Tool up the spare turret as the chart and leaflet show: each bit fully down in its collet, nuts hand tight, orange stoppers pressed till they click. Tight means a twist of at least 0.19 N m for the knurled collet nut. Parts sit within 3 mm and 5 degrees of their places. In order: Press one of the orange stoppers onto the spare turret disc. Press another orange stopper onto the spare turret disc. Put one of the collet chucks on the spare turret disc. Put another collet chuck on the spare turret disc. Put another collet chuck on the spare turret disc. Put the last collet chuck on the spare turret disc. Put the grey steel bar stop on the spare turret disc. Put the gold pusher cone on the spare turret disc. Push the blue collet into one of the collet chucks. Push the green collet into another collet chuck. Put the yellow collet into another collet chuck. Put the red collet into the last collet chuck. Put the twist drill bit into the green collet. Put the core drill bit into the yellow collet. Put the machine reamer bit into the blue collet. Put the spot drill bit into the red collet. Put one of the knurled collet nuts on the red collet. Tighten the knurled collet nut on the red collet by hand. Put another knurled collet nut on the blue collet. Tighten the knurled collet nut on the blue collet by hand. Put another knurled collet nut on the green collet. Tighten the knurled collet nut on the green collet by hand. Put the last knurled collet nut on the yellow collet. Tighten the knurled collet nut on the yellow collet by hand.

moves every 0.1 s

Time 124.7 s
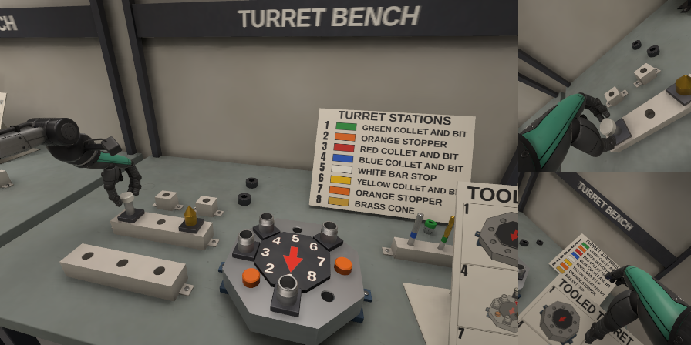C526 R598533320499591542498458591096t515488623i521606624m504606625r487607622l472604602e627538208 L418581385500600501477501403033t515477625i524429625m507430625r490460566l478461560e401532277 E499515

Lt500495500i500504500m500505500
Lt500495500i500504501m500505500
Lt500499500i500504501m500501500
Li500502500
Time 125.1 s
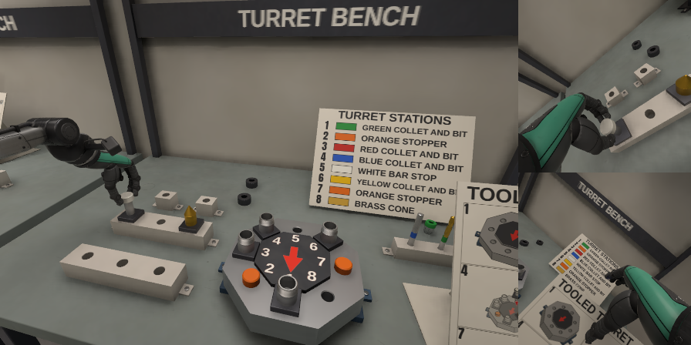C526 R598533320499591542498458591096t515488623i521606624m504606625r487607622l472604602e627538208 L419581385500600501477501403028t515475625i524432626m507432626r490460566l478461560e401532277 E499515

Lt501490497i499504498m499505498r500500499l501500499
Lt502481494i498507497m499510496r500500497l501500497
Lt502481495i499508498
L500494500i499508498r500500497
L500484500t501483495r500500497l501499497
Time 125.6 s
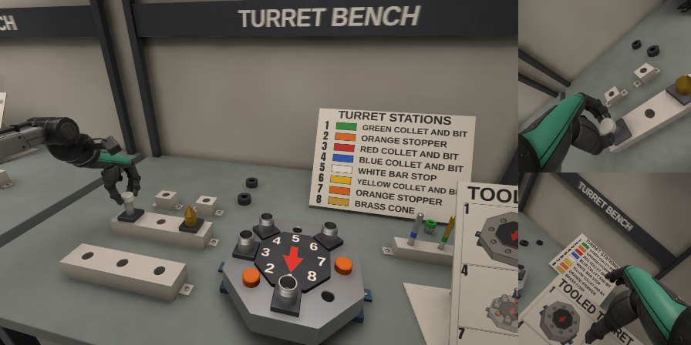C526 R598533320499591542498458591096t515488623i521606624m504606625r487607622l472604602e628538207 L418580384500600501477501403025t516472624i524432625m506433625r490460563l479461557e401531277 E499515

L501473500t501482495i498509498m500509497
L501469500t501480493i498510497m500510496r500500497
L509467498t501478493i498511497m500511496r500500497l500500498
L523466496t501477492i498512496m500512495l500500498
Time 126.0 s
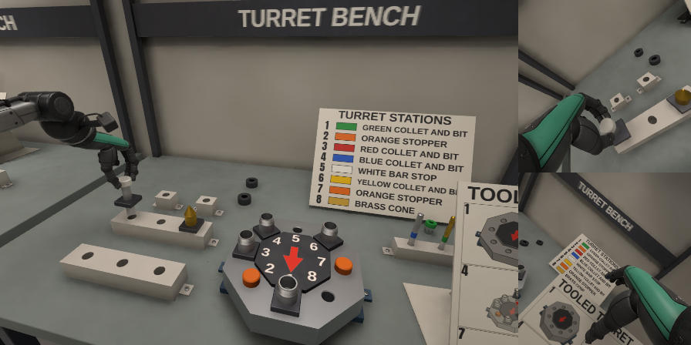C526 R598532320499591542498458591096t515488623i521606624m504606625r487607622l472604602e628538208 L421568384500600501477501403025t515472624i524432625m506433625r490460559l479460554e402528277 E499515

L536466493r500499497l500500498e506480501
L545468492m500512496l500499498e509478501
L548469491
L549471491
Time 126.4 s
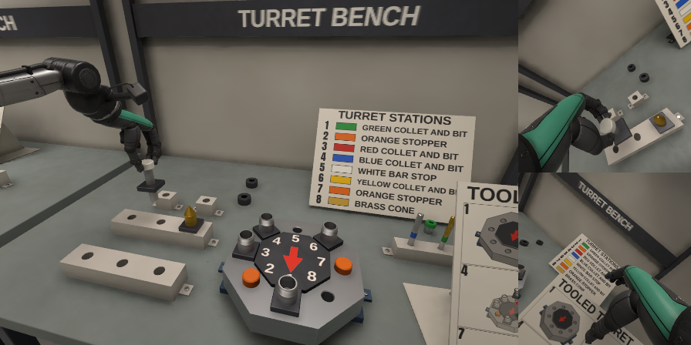C526 R598533320499591542498458591096t515488623i521606624m504606625r487607622l472604602e627538208 L437557381500600501477501403024t515472624i524432625m506433625r490459557l479459551e405520277 E499515

L550471491499500500500r499499499l500499499
L551474491
L552477490e522483505
L553481490e524483505
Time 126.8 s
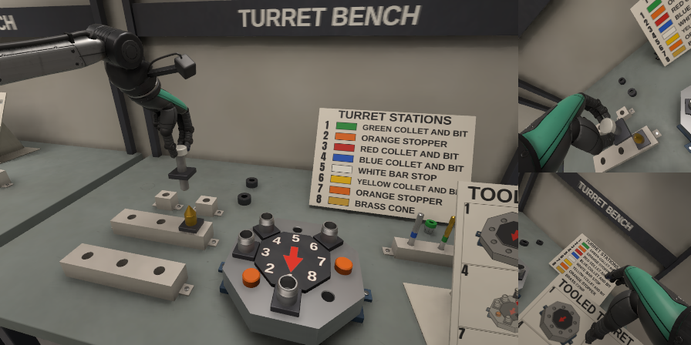C526 R598532320499591542498458591096t515488623i521606624m504606625r487607622l472604602e627538207 L460546377500600500477500403024t515472624i524432625m506433625r490458556l478458551e413513279 E499515

L554484490e526486506
L555488490e527490506
L555494489e528493507
L555498490e529495506
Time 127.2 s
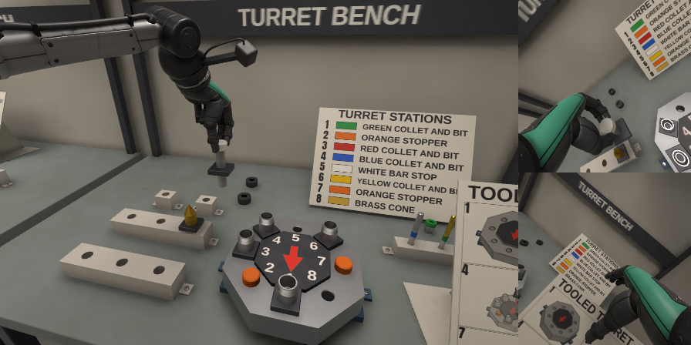C526 R598532320499591542498458591096t515488623i521606624m504606625r487607622l472604602e627538207 L484543373500600500477500403024t515472624i524432625m506433625r490458556l478458551e424508282 E499515

L555502490e532496507
L554507490e534496506
L554512490
L553515490
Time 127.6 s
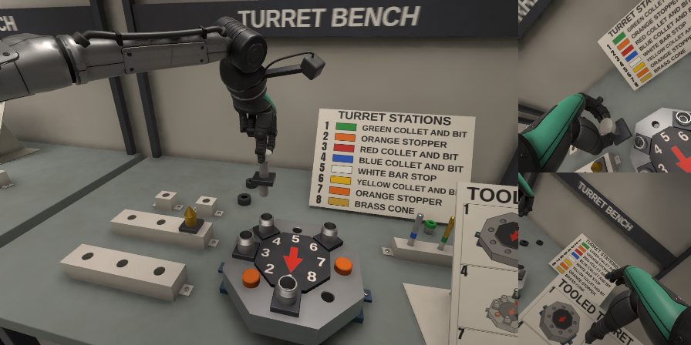C526 R598533320499591542498458591096t515488623i521606624m504606625r487607622l472604602e627538208 L506548369500600500477500403024t515472624i524432625m506433625r490458556l478458551e438508284 E499515

L549522490500499500500
L543528492
L531530494
L517527496e511507502
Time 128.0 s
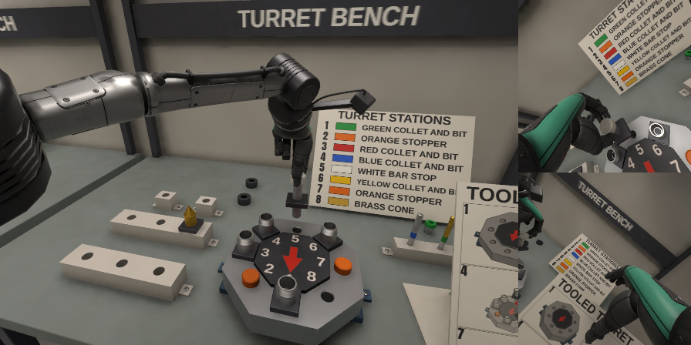C526 R598533320499591542498458591096t515488623i521606624m504606625r487607622l472604602e627538207 L521558366500600500477500403024t515472624i524432625m506433625r490458556l478458551e450513287 E499515

L506518498
hold
L500500499
hold
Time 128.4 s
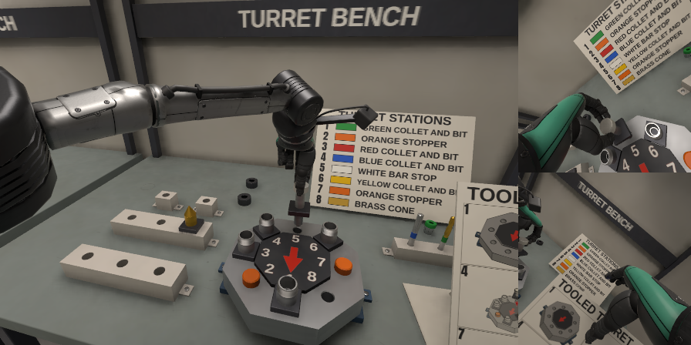C526 R598533320499591542498458591096t515488623i521606624m504606625r487607622l472604602e627538208 L523563366500600500477500403024t515472624i524432625m506433625r490458556l478458551e451514287 E499515

hold
hold
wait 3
L499497499
hold
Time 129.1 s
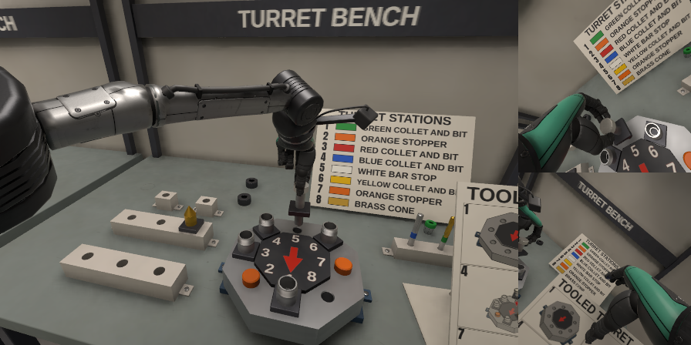C526 R598533320499591542498458591096t515488623i521606624m504606625r487607622l472604602e627538207 L523563366500600500477500403024t515472624i524432625m506433625r490458556l478458551e451514287 E499515

hold
hold
Lt500478493m500512495r500499500
L500501499500501500500
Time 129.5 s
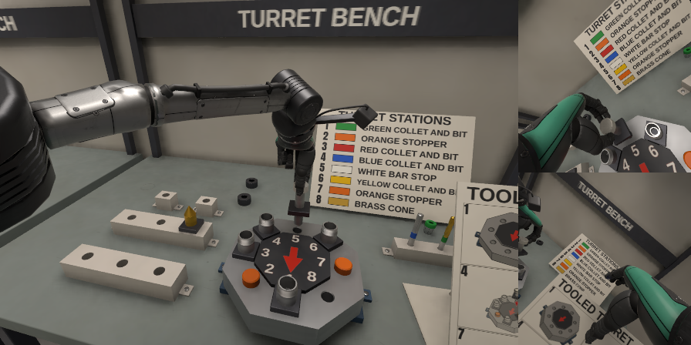C526 R598533320499591542498458591096t515488623i521606624m504606625r487607622l472604602e627538207 L523563366500600500477500403024t515472624i524432625m506433625r490458556l478458551e451513287 E499515

L500503498
L499504498500502500500
L499504499500502500500
L500504499
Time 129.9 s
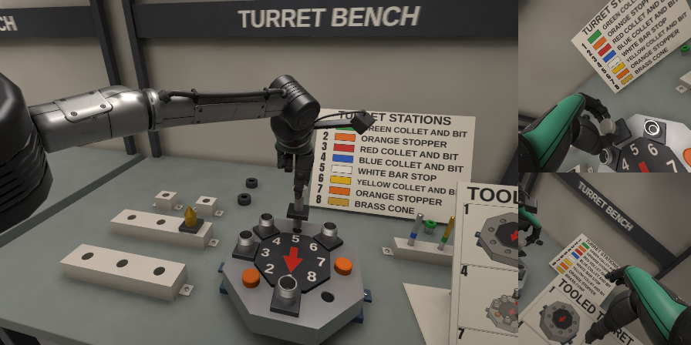C526 R598533320499591542498458591096t515488623i521606624m504606625r487607622l472604602e627538207 L523565365500600500475500403024t514472624i524433625m506433625r490457556l478458551e450514287 E499515

L501504499
L500504499
L500504499
L499504499
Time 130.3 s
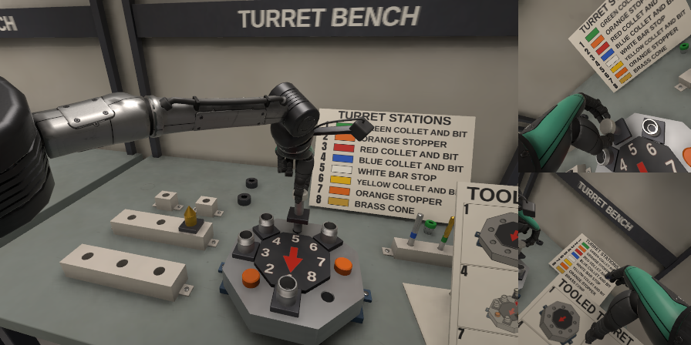C526 R598533320499591542498458591096t515488623i521606624m504606625r487607622l472604602e627538207 L523568365500600500475500403024t514472624i524433625m506433625r490457556l478458551e449515288 E499515

L500504499t502477492
L500504499
L500505499
L499504500
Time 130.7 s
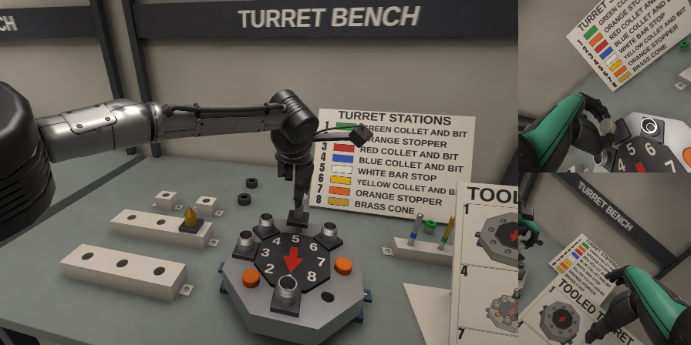C526 R598533320499591542498458591096t515488623i521606624m504606625r487607622l472604602e627538207 L523570365500600500475500403024t514472624i524433625m506433625r490457556l478458551e449516288 E499515

L499504500
L500504499
L500504499
L500504499
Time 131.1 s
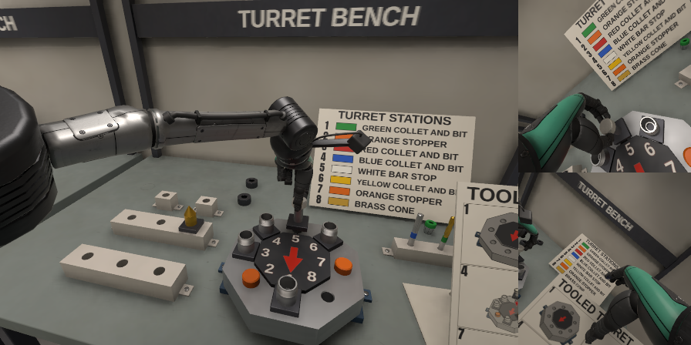C526 R598533320499591542498458591096t515488623i521606624m504606625r487607622l472604602e627538207 L523573365500600500475500403024t514472624i524433625m506433625r490457556l478458551e449517288 E499515

L500504499
L499504499
L499504499
L500503500
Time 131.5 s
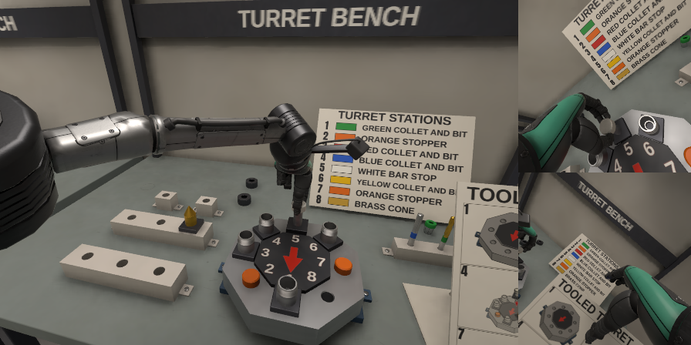C526 R598533320499591542498458591096t515488623i521606624m504606625r487607622l472604602e627538207 L523575365500600500475500403024t514472624i524433625m506433625r490457556l478458551e449518289 E499515

L500503499
hold
hold
hold
L500500499t501488497i499506499m500506498
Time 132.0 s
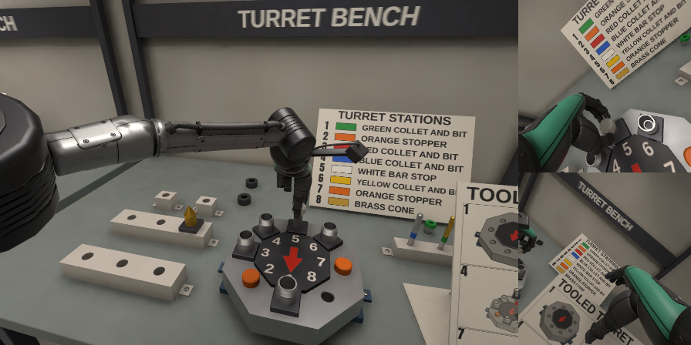C526 R598533320499591542498458591096t515488623i521606624m504606625r487607622l472604602e627538208 L523577365500600500475500403024t514472624i524433625m506433625r490457556l478458551e449519289 E499515

Lt499500500i500501500m500501500
Lt500501500i500499500m500499500
Lt500502500i500499500m500499500
Lt500502500i500498500m500498500
Lt500503500i500498500m500498500
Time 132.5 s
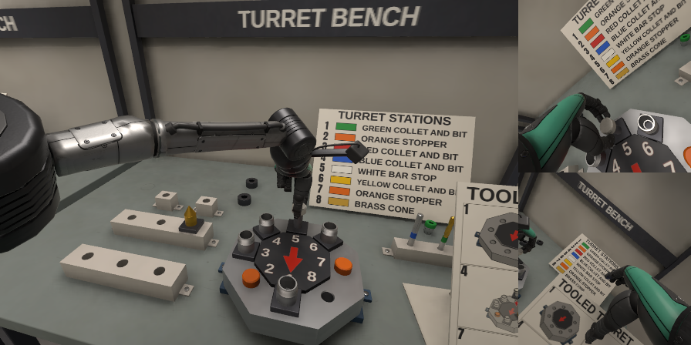C526 R598533320499591542498458591096t515488623i521606624m504606625r487607622l472604602e627538208 L523577365500600500475500403029t514475624i524430625m506431626r490457556l478458551e449519289 E499515

Lt500509500i500491500m500492500r500500503l500501503
L500499500t501508500r500501504
Li500495500r500502507l501502506
Li500501500m500499500l500501503
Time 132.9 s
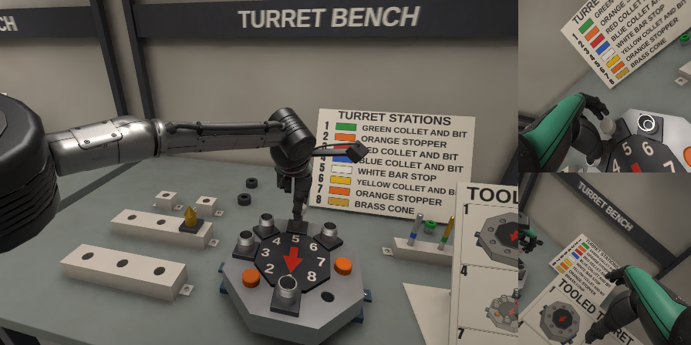C526 R598533320499591542498458591096t515488623i521606624m504606625r487607622l472604602e627538208 L523577365500600500475500403045t515483624i524422625m506423626r490459562l479460555e449519289 E499515

L496494500r500500503
L491483501r500500502l500500502e493489497
L477479503r500500502
L461485504
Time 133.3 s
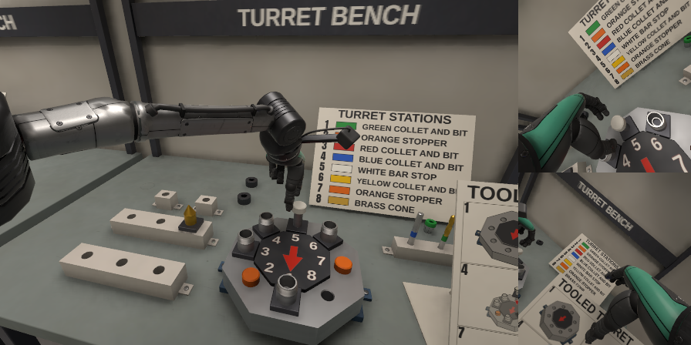C526 R598532320499591542498458591096t515488623i521606624m504606625r487607622l472604602e627538208 L516570366500600500475500403045t515483624i524424625m506424626r490459565l478460558e445515288 E499515

L449492507r500500502l500500502
L445496508e460497494
L445498507e461498492
L445499507500499500500l501500501e462501491
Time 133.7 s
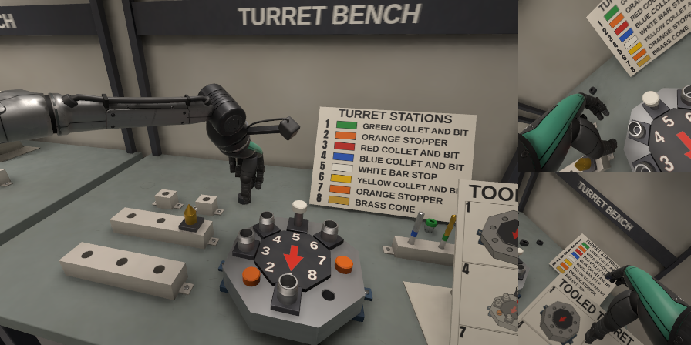C526 R598532320499591542498458591096t515488623i521606624m504606625r487607622l472604602e627538208 L494569369500600500475500403045t515483624i524424625m506424626r490459566l478460559e429514285 E499515

L445500507r500501500e464503490
L445502507e468504490
L446505507499499500500e471507490
L448508507e473509490
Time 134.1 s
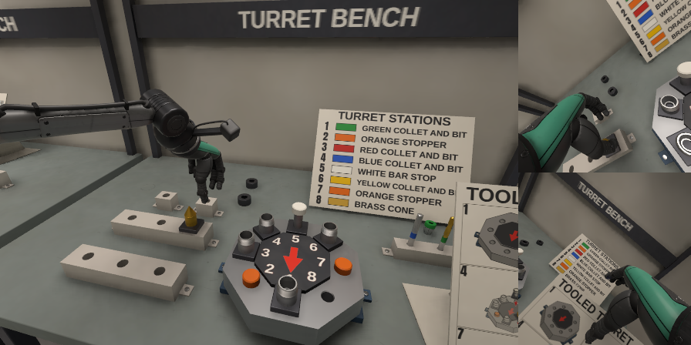C526 R598533320499591542498458591096t515488623i521606624m504606625r487607622l472604602e627538208 L474570372500600500476500403045t515483624i524424625m506424626r490460566l479461560e415516282 E499515

L457512506
L470514504
L484513501
L494507500
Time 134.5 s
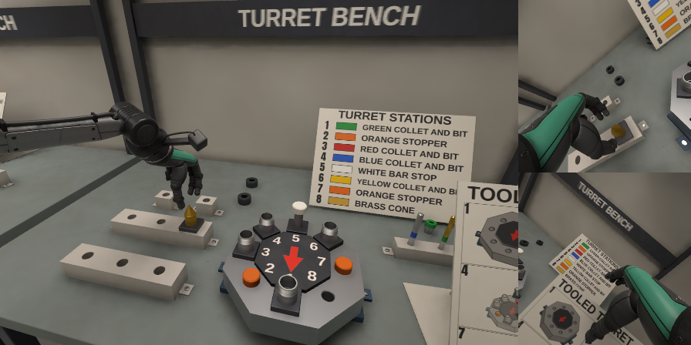C526 R598532320499591542498458591096t515488623i521606624m504606625r487607622l472604602e628538208 L460576374500600500477500403045t515483624i524424625m506424626r490460566l479461560e408520279 E499515

hold
hold
L500499500
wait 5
L501500500
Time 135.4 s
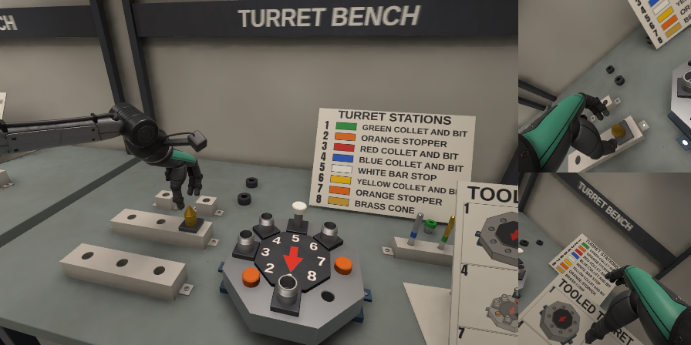C526 R598532320499591542498458591096t515488623i521606624m504606625r487607622l472604602e627538208 L460576374500600500477500403045t515483624i524424625m506424626r490460566l479461560e408520279 E499515

hold
hold
hold
L499512501501500500500
L499523501
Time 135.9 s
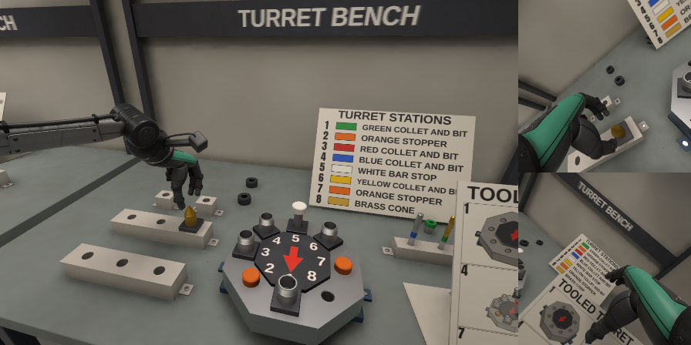C526 R598532320499591542498458591096t515488623i521606624m504606625r487607622l472604602e627538208 L460577374500600501476501403045t515483624i524424625m506424626r490460566l479461560e408521279 E499515

L499527501
L500521501e503505504
L500519501
L500516500
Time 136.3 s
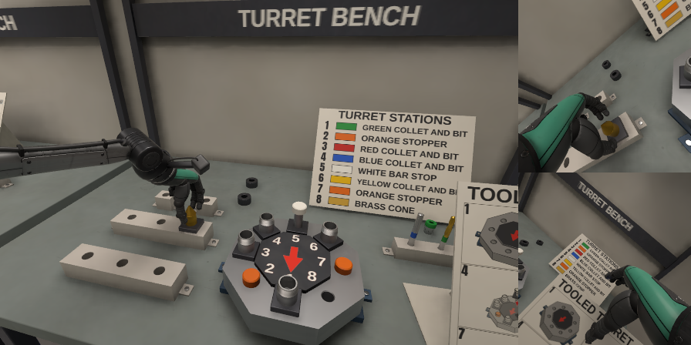C526 R598533320499591542498458591096t515488623i521606624m504606625r487607622l472604602e627538208 L460587375500600501476500403045t515483624i524424625m506424626r490460566l479461560e408524280 E499515

L500511499
hold
hold
hold
Lt500495500i500505500m500505500
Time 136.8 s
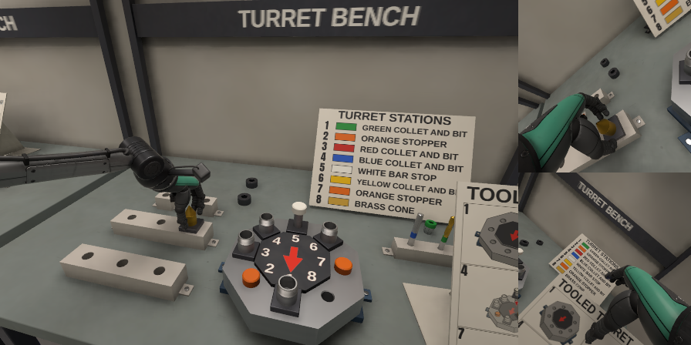C526 R598533320499591542498458591096t515488623i521606624m504606625r487607622l472604602e627538208 L460590375500600501476501403044t515483624i524424625m506424626r490460566l479461560e408525281 E499515

hold
Lt500495500i500505500m500506500
Lt500496500i500505500m500506500
Lt500496500i500505500m500506500
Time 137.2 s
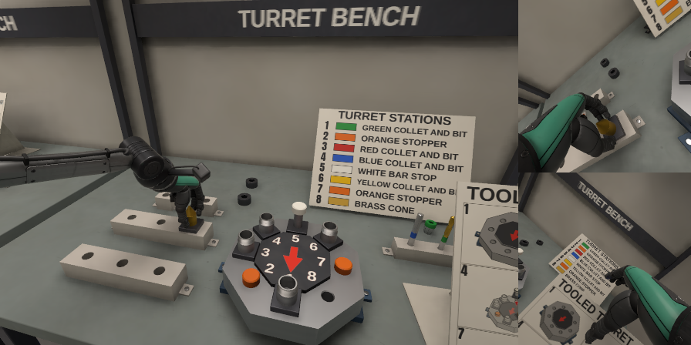C526 R598533320499591542498458591096t515488623i521606624m504606625r487607622l472604602e627538208 L460590375500600501476501403031t515477624i524431625m506432626r490460566l479461560e408525281 E499515

Lt500496500i500505500m500506500
Lt500495500i500505500m500506500
Lt500495500i500505500m500506500
Lt500498500i500505500m500500499
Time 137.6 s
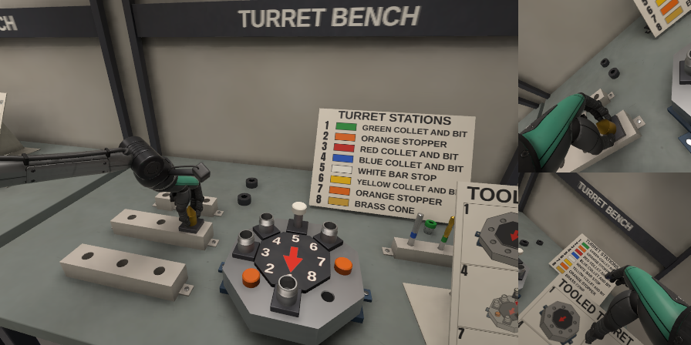C526 R598533320499591542498458591096t515488623i521606624m504606625r487607622l472604602e627538208 L460590375500600501476501403023t515474625i524436626m506436626r490460566l479461560e408525281 E499515

L500500500i500501500m500503499
Lt500489497i499504498m500507497r500500499l500500499
Lt501480494i498508497m500511496r500500497l500500497
hold
Lt501482495r500500497
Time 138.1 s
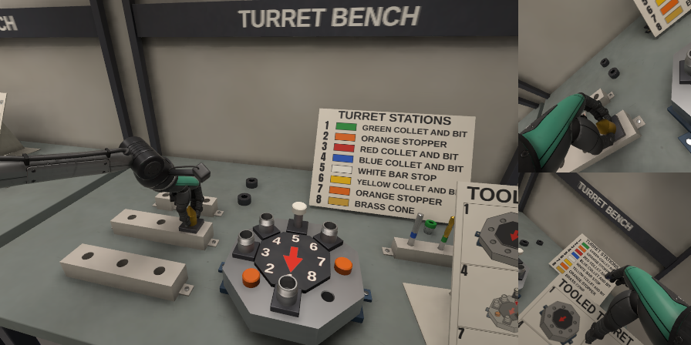C526 R598533320499591542498458591096t515488623i521606624m504606625r487607622l472604602e627538208 L460590375500600501476501403021t516472624i524437625m506437626r490460564l479460557e408525281 E499515

L500494500r500500497l501499498
L500484500l501499498
L500473500t501481495i499508498m500511496r500500497l501499498
L501468499501501500500t501479493i499510497m500512495r500500497l500500498
